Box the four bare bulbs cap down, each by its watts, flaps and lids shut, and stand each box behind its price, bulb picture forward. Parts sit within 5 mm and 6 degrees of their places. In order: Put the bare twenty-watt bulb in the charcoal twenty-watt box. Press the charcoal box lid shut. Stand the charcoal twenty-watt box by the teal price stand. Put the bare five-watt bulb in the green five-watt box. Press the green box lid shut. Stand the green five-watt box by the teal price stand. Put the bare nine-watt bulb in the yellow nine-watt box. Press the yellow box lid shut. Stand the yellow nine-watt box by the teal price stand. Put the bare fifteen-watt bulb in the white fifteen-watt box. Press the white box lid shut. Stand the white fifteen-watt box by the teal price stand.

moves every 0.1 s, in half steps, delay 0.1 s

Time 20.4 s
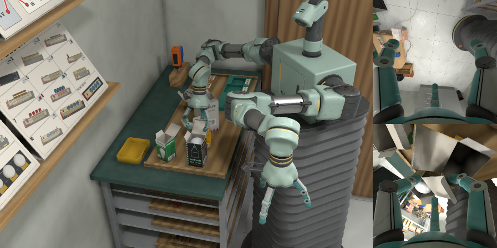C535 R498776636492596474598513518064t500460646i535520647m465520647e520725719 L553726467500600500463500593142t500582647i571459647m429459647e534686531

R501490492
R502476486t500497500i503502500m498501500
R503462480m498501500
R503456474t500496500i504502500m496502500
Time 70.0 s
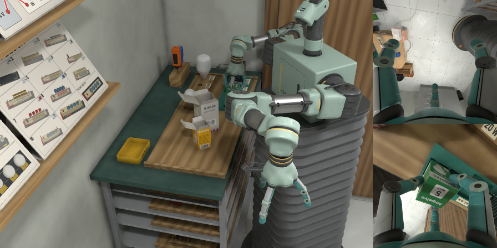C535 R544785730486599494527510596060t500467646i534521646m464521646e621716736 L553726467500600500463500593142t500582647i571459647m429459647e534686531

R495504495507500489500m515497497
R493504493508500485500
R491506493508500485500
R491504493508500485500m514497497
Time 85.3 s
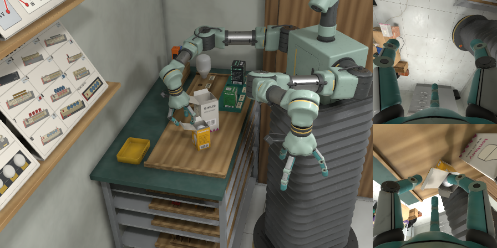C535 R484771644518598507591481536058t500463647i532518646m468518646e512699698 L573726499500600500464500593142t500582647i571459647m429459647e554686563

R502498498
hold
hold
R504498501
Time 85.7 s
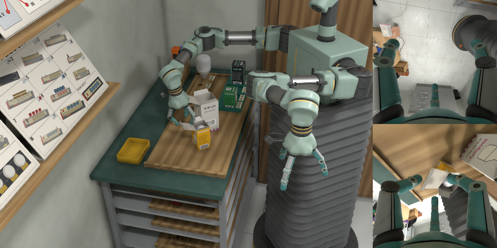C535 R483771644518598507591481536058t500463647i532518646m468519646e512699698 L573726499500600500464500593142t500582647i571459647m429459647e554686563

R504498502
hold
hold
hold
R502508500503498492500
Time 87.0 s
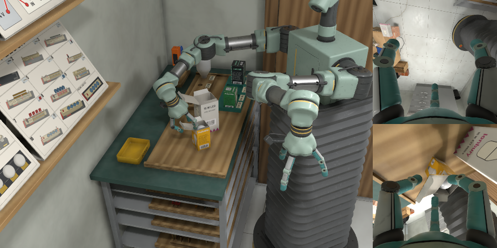C535 R487780645536592516584460536058t500462647i532518646m468519646e511705686 L573726498500600500464500593142t500582647i571459647m429459647e554686563

R513474506t500497500i503502500m497502500
R517460508
R521454509500500502500t500496500i503502500m497502500
R529452512497500508500i503502500
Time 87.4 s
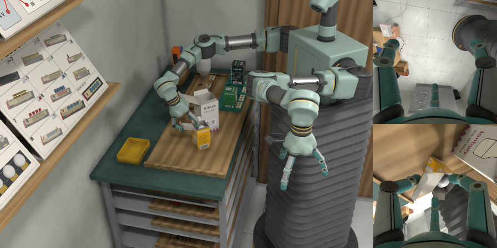C535 R488778646537591516584460536064t500460646i535520646m465520646e511703688 L573726499500600500464500593142t500582647i571459647m429459647e554686563

R534456514494500515500t500496500i504502500m496502500
R542464519489500525500t500496500
R550472522486500532500t500496500i503502500m496502500
R554482523483500536500t500496500i504502500m496502500
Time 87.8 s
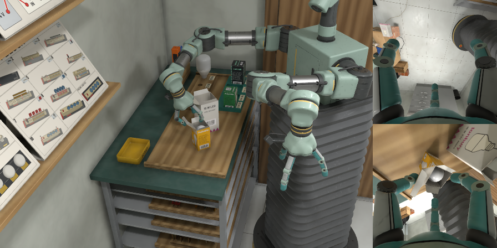C535 R493771647531594514587466537072t500456646i538522646m462522646e512698698 L573726499500600500464500593142t500582647i571459647m429459647e554686563

R558490523483500538500t500496500m496502500
R558500523483500540500t500496500i504502500m496503500
R558508523481500538500t500496500i503502500m497502500
R552512521483500536500t500496500i504502500m497502500
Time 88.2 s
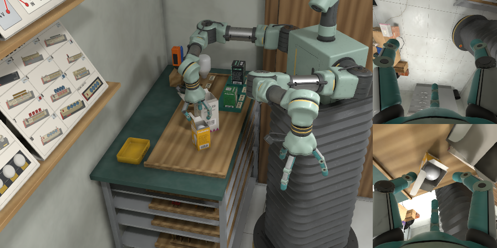C535 R500769651510599505591489539082t500451646i542524646m458524646e515698714 L573726499500600500464500593142t500582647i571459647m429459647e554686563

R542512515484500530500t500497500i504502500m497502500
R516508504489500523500t500495500i505503500m495503500
R485506490492500513500t500497500i503502500
R460504481497500508500t500494500i505503500m494503500
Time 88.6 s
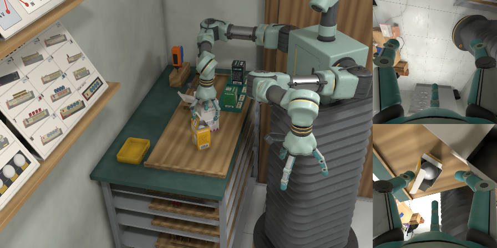C535 R506772654492600497592509539091t500446646i547527647m454527647e519701724 L573726499500600500464500593142t500582647i571459647m429459647e554686563

R449504475497500508500t500497500i503502500m497502500
R449510475497500508500t500493500i506504500m494503500
R450516478495500511500t500497500i503502500m498501500
R460526481494500513500t500493500i506503500m494503500
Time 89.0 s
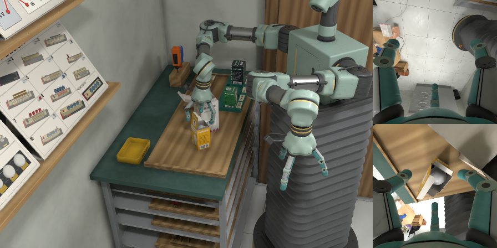C535 R499773650487599495591514539103t500440647i551530647m448530647e518702722 L573726499500600500464500593142t500582647i571459647m429459647e554686563

R470534486494500515500
R481526492
R493516495497500508500t500504500i497499500m503498500
R500502498497500506500t500508500
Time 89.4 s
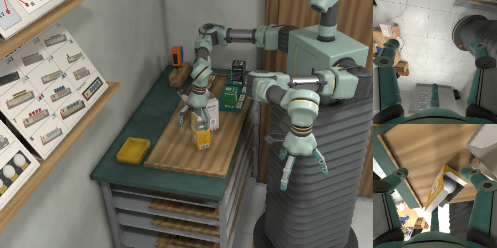C535 R493778648481598492590521538115t500434647i557532647m443533647e518705720 L573726499500600500464500593142t500582647i571459647m429459647e554686563

R506496501497500508500t500506500i498499500m502499500
R510494503497500508500i496497500m504498500
R511492505497500510500t500505500i492495500m508496500
R511492505495500509500t500508500i491495500m509495500
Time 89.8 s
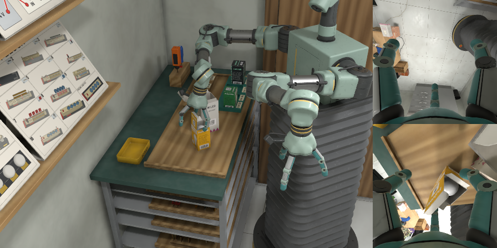C535 R493778647477597490589525538106t500441647i553531647m447531647e518706721 L573726499500600500464500593142t500582647i571459647m429459647e554686563

R512494503495500509500t500499500i497499500m503498500
R512494503495500509500t500499500i498499500m502499500
R512496503497500512500t500502500i494497500m506497500
R514498504497500512500t500510500i490494500m510494500
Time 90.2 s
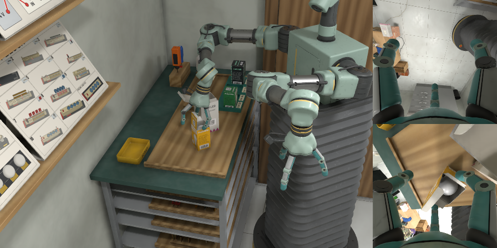C535 R494778648472595488588530537093t500443647i546527647m453527647e519707723 L573726499500600500464500593142t500582647i571459647m429459647e554686563

R514500504494500513500t500511500i490494500m510494500
R512500503494500513500t500511500i490494500m510494500
R511498505494500513500t500512500m511494500
R511498505495500511500t500512500i491495500m509495500
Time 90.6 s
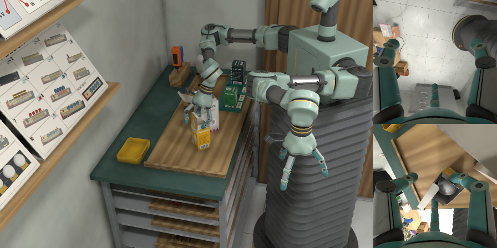C535 R495778648466593485585537536069t500455647i536521647m464521647e520708726 L573726499500600500464500593142t500582647i571459647m429459647e554686563

R514500504495500509500t500512500i493496500m507496500
R516502504497500510500t500511500i491495500m505497500
R516504504497500508500t500506500i493496500m505497500
R517504506497500508500t500506500m505497500
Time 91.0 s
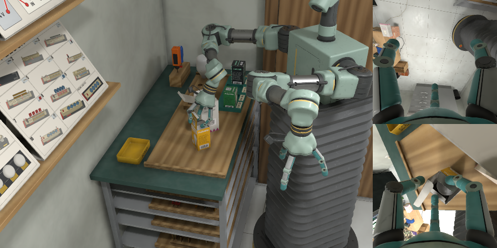C535 R497778649460590483583543535045t500470647i527516647m473515647e521709728 L573726499500600500464500593142t500582647i571459647m429459647e554686563

R519502506i496498500m505497500
R523500509498500504500t500503499i496498499m503498499
R525498509t500503499i496498499m503498499
R527498511499500504500t500502499m502499499
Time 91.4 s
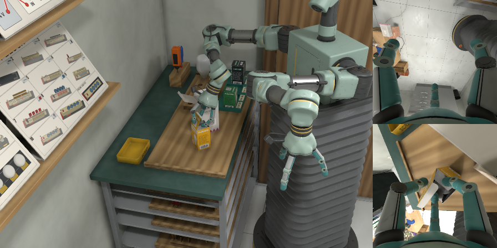C535 R499779650457588482581547535033t500476647i521512647m478512647e522710729 L573726499500600500464500593142t500582647i571459647m429459647e554686563

R527498509t500501500i499500500m501500500e501498504
R521498509e500494502
R514496504502500498500t500499500i501501500e497492496
R510496503506500485500t500498500i502501500m498501500
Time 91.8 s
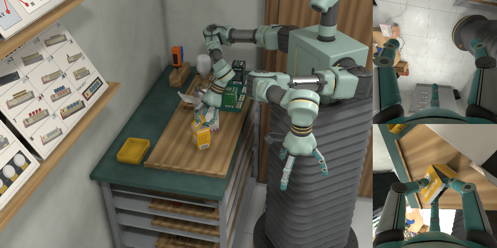C535 R503779652456588481581548534029t500477646i519511646m480511646e523710731 L573726499500600500464500593142t500582647i571459647m429459647e554686563

R512496503511500473500t500496500i504502500m497502500
R514496504515500464500t500489501i510506501m490506501
R516496504517500460500t500495501i505503501m496503501
R516498504517500458500t500490500i509505500m491505500
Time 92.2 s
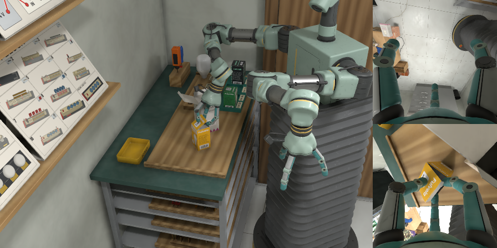C535 R505779653466593486585537536039t500472646i523514646m476514646e522708730 L573726499500600500464500593142t500582647i571459647m429459647e554686563

R514502504520500456500t500497500i503502500m497502500
R510504501517500460500t500491500i509505500m491505500
R508506499514500466500
R504506501509500475500
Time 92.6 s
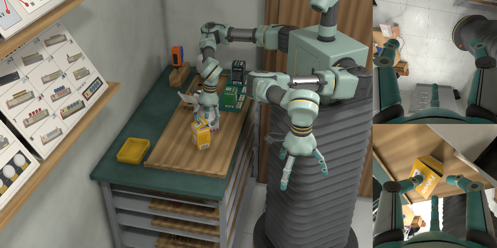C535 R507780654489599496591512539056t500464647i531518647m469518647e520706725 L573726499500600500464500593142t500582647i571459647m429459647e554686563

R504508501506500485500
hold
R504506501t500499500
hold
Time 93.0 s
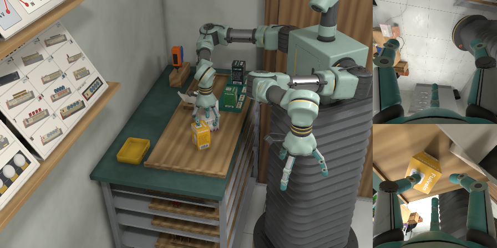C535 R507781654499600499592501539066t500459647i536521647m464521647e518706722 L573726499500600500464500593142t500582647i571459647m429459647e554686563

hold
R498494500502490498500t500498500i501501500m499501500
R495484495502480498500t500495500i504502500m497502500
R487484490502466498500t500493500m496502500
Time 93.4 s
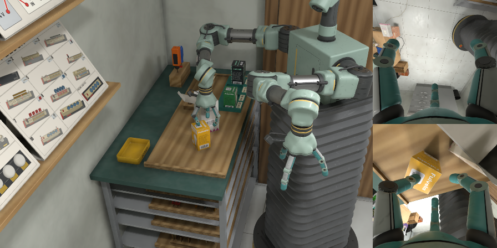C535 R507781654499600500592501540067t500459646i536521647m464521647e518706722 L573726499500600500464500593142t500582647i571459647m429459647e554686563

R482488486500454498500t500496500
R478496485500444498500t500496500i504502500m496502500
R476502485500440500500t500497500i504502500m496502500
R478502485500446500500t500496500i504503500m496502500
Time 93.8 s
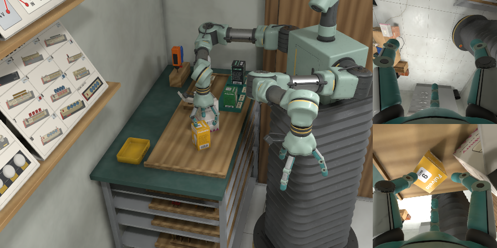C535 R505779652501600500581499559077t500453646i540523647m460523647e517703719 L573726499500600500464500593142t500582647i571459647m429459647e554686563

R481504488500454500500i503502500m497502500
R489502493500470500500
hold
hold
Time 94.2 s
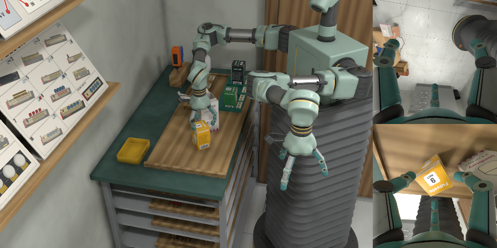C535 R501780650501600501562499579085t500449646i544525647m456525647e516702716 L573726499500600500464500593142t500582647i571459647m429459647e554686563

R502496500
hold
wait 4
R502496500
hold
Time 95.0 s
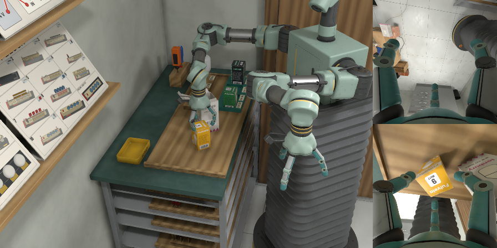C535 R501780650501600501560499580086t500449646i544526647m456525647e516702716 L573726499500600500464500593142t500582647i571459647m429459647e554686563

hold
R500514502
R499532504500502502500
R499546504
R501546504
R502532502
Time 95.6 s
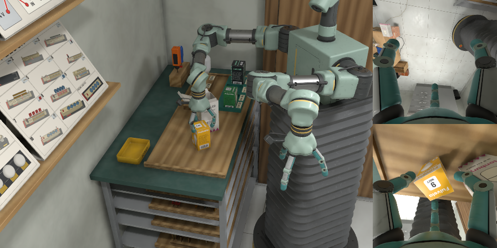C535 R500784650501600501560499580086t500449646i544526647m456526647e516704716 L573726499500600500464500593142t500582647i571459647m429459647e554686563

hold
R502504500
Rt500504500i497498500m503498500
Rt500505500i496497500m504498500
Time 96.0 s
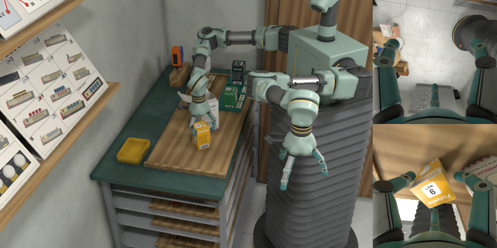C535 R500788650500600500561500580086t500449646i544526647m456526647e516707715 L573726499500600500464500593142t500582647i571459647m429459647e554686563

Rt500505500m504498500
Rt500505500i496498500m504497500
Rt500505500i496498500m504497500
Rt500505500i496498500m504497500
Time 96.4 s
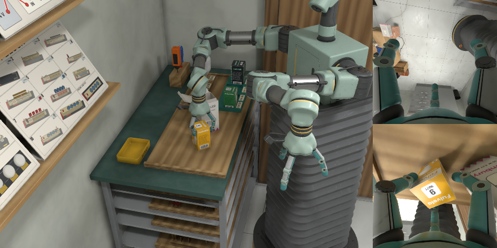C535 R500788650500600500561500580076t500454646i540523647m460523647e516707715 L573726499500600500464500593142t500582647i571459647m429459647e555686563

Rt500499500i495497500m500500499
Ri495497500
Rt500499500i495497500
Ri495497500
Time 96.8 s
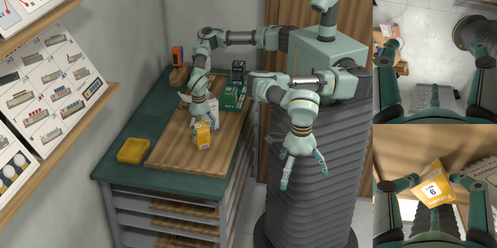C535 R500788650500600500561500580071t500455647i535520647m461523646e516707715 L573726499500600500464500593142t500582647i571459647m429459647e554686563

Ri495497499
Rt500502500i498499499m502499500
Rt500505499i495497498m506496499
Rt500509499i491495498m511494499
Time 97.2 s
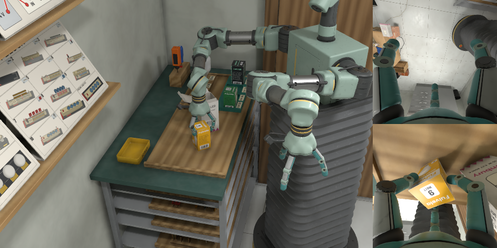C535 R500788650500600500561500580068t500455647i530517646m461523646e516707715 L573726499500600500464500593142t500582647i571459647m429459647e554686563

Rt500509498i490494497m511493498
hold
hold
R504466501t500508499
R504432501
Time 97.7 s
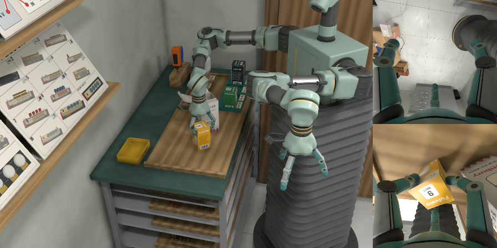C535 R500788650500600500561500580063t500457646i528516646m463522646e516707715 L573726499500600500464500593142t500582647i571459647m429459647e554686563

R504388502
R505360505e506416515
R509342511500502502500e512408520
R512336518500504500500e517404522
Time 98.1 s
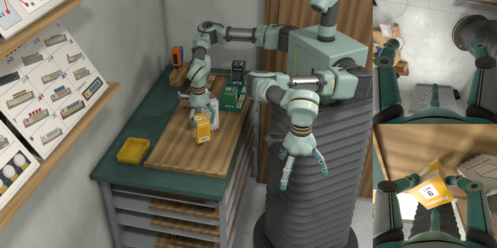C535 R500775651500600500561500579063t500457646i528516646m463522646e517699717 L573726499500600500464500593142t500582647i571459647m429459647e554686563

R517340528500506500500
R522346537500508500500
R529356554500512502500
R538370569498516502500
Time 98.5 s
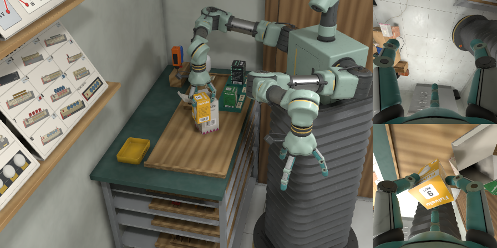C535 R502750654499600500563501578063t500457646i528516646m463522646e520684723 L573726499500600500464500593142t500582647i571459647m429459647e554686563

R547398593498520504500
R556428612498524504500i492496498m509492498
R564468629498528504500
R569500640496532503500
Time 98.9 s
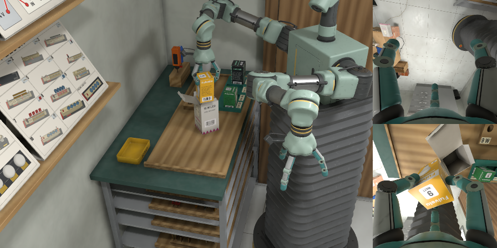C535 R508732668497600498570503571063t500457646i528516646m463522646e530677736 L573726499500600500464500593142t500582647i571459647m429459647e554686563

R570524646496532503500
R572534646496534503500
R572538646496534503500
R574540646496534503500
